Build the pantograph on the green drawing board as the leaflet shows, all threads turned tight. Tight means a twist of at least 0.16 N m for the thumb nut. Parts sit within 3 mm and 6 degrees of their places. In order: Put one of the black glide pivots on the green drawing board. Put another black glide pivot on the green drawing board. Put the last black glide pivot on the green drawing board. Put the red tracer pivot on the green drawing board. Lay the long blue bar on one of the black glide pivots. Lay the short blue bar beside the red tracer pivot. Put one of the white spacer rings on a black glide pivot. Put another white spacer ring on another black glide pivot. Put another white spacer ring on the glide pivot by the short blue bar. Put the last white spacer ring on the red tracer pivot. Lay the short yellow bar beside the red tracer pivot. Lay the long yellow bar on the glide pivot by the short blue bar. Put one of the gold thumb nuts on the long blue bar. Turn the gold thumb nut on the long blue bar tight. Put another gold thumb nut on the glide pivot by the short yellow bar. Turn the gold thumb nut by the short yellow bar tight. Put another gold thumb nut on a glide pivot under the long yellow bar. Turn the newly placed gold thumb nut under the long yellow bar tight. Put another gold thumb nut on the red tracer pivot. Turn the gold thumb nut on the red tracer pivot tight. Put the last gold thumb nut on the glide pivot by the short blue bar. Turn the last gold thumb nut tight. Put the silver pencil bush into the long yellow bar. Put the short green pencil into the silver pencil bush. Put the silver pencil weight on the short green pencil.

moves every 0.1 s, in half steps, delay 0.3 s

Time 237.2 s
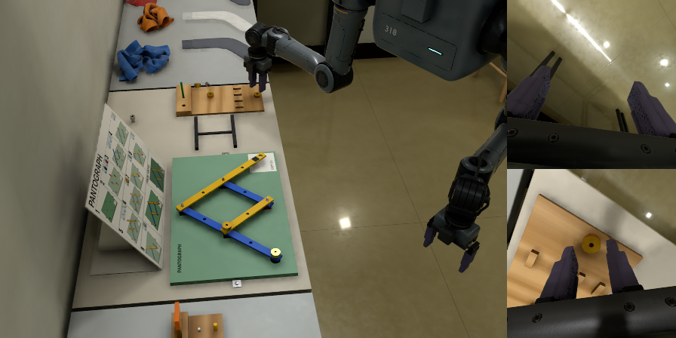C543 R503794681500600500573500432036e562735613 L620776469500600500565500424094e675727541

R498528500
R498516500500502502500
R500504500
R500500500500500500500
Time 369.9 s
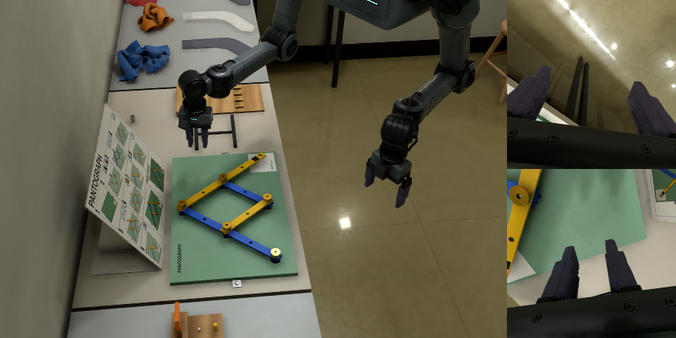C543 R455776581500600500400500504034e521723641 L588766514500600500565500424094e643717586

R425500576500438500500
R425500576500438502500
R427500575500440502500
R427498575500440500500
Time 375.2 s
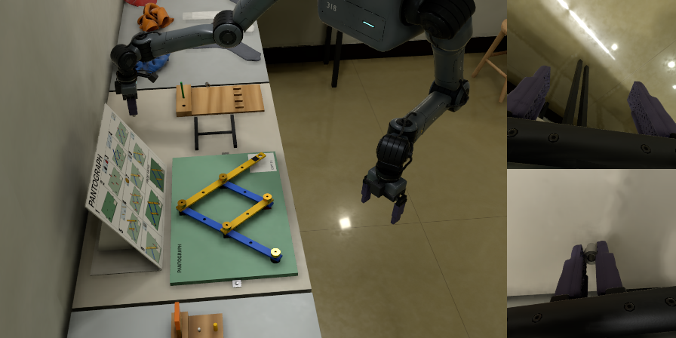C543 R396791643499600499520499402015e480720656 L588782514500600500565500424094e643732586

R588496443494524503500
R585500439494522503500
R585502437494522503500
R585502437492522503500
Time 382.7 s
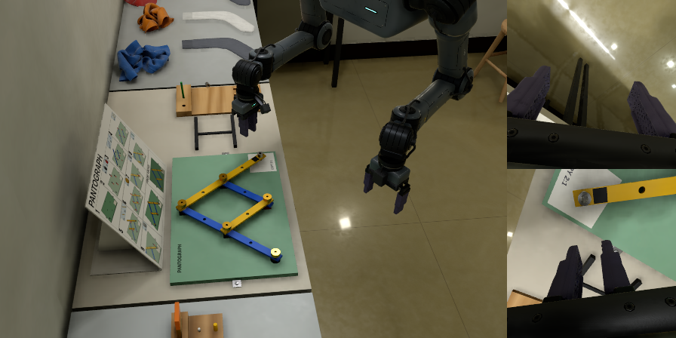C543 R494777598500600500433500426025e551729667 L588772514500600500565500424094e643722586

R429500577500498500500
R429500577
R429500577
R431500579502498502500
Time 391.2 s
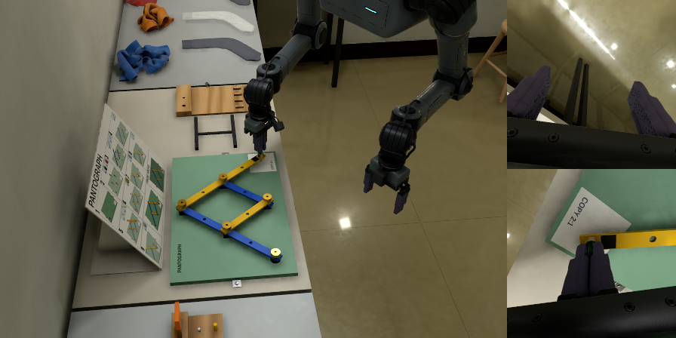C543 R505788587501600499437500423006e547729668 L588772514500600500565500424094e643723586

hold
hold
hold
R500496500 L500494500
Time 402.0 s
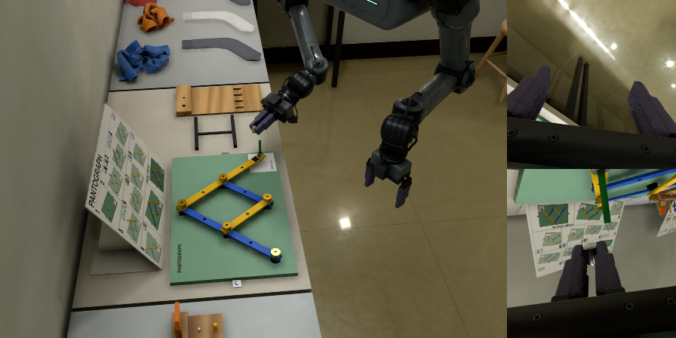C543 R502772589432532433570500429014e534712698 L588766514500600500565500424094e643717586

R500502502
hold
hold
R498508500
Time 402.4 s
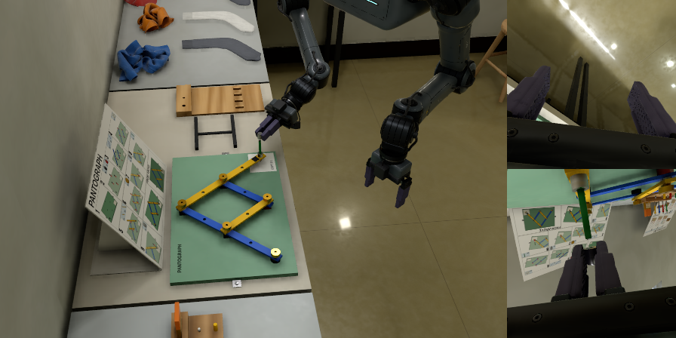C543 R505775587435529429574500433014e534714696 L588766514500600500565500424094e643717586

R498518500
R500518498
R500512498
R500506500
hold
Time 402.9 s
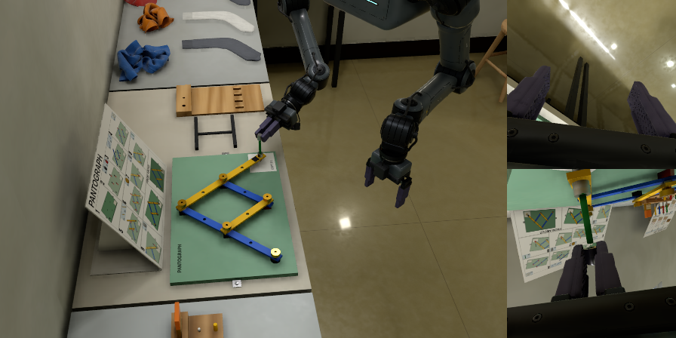C543 R505777587435529430574500432014e534714695 L588766514500600500565500424094e643717586

hold
R502506500
R502510500
R502510500
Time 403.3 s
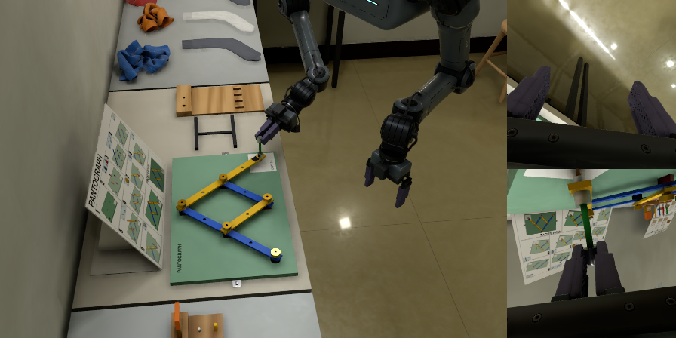C543 R505778587435530430574500432014e535714694 L588766514500600500565500424094e643717586

R502510500
R502506500
hold
R500502502
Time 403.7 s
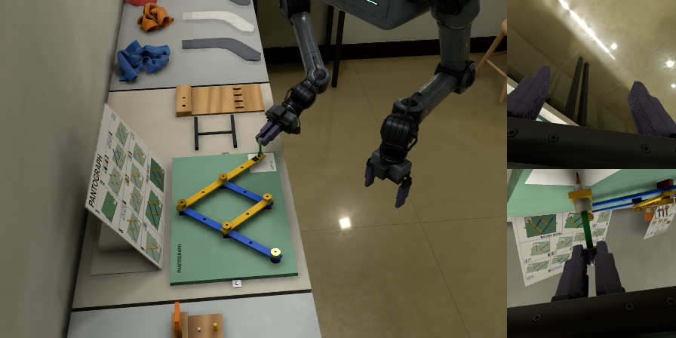C543 R505780587435530430574500432014e536715693 L588766514500600500565500424094e643717586

hold
R500502502502500498526
hold
R500502500500500500500
hold
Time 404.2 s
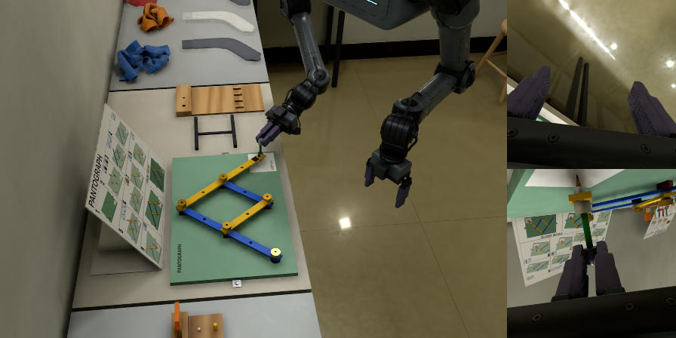C543 R505780587435529430574500432014e536715693 L588766514500600500565500424094e643717586

hold
hold
hold
hold
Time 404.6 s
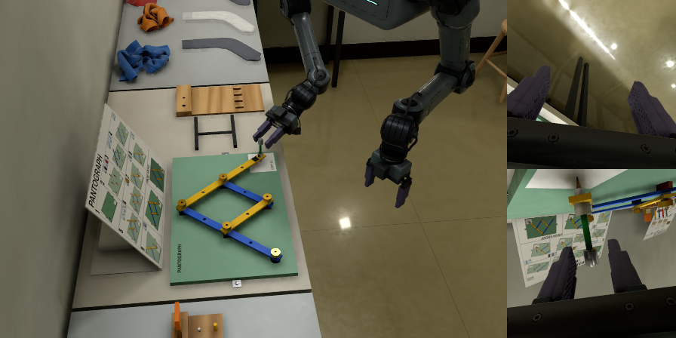C543 R505781587435530430574500432040e536715693 L588766514500600500565500424094e643717586

R512494513
R523488525
R530486535
R530484535
R532474534e503482528
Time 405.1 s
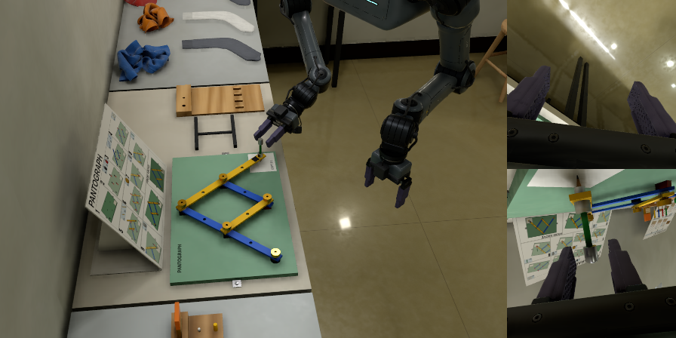C543 R507780588436530430574500432040e536715694 L588766514500600500565500424094e643717586

R535464536e502478532
R535454536e504474536
R532450534e504472536
R526456529e502476530
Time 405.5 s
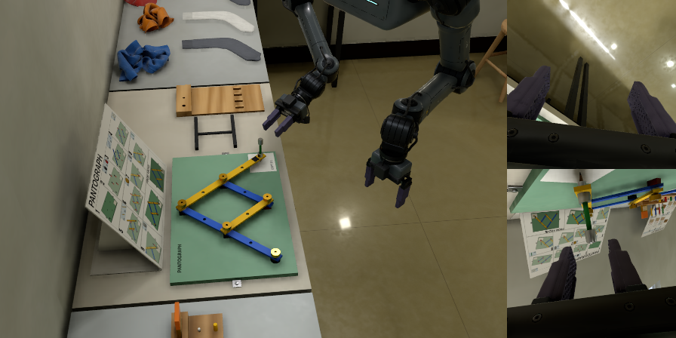C543 R514775596436530430574500432040e538711700 L588766514500600500565500424094e643717586

R519466520
R509482509
R502494504
hold
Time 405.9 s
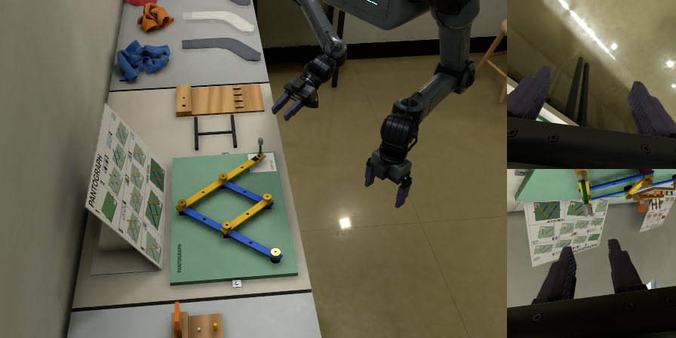C543 R521765603436530430574500432040e538705708 L588766514500600500565500424094e643717586

R500500500
hold
hold
hold
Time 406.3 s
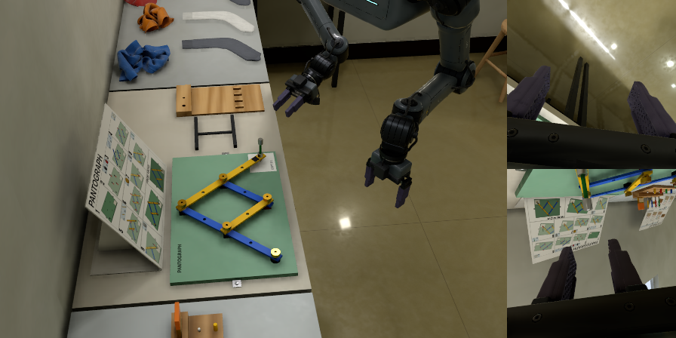C543 R521763604436530430574500432040e538703709 L588766514500600500565500424094e643717586

hold
hold
hold
hold
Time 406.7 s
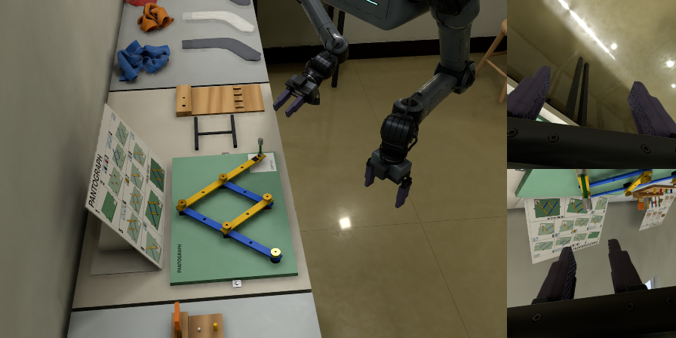C543 R521763604435530430574500432040e538704709 L588766514500600500565500424094e643717586

hold
hold
hold
hold
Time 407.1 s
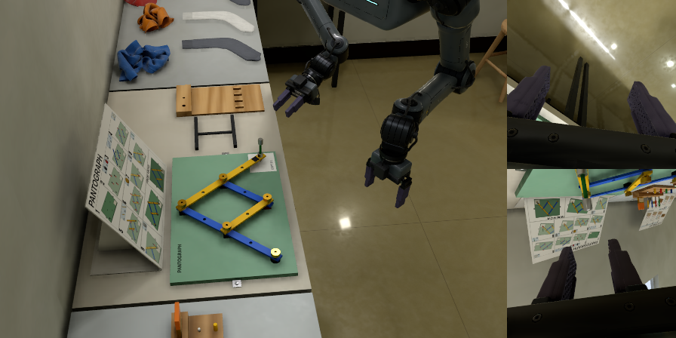C543 R521763604435530430574500432040e538704709 L588766514500600500565500424094e643717586

done
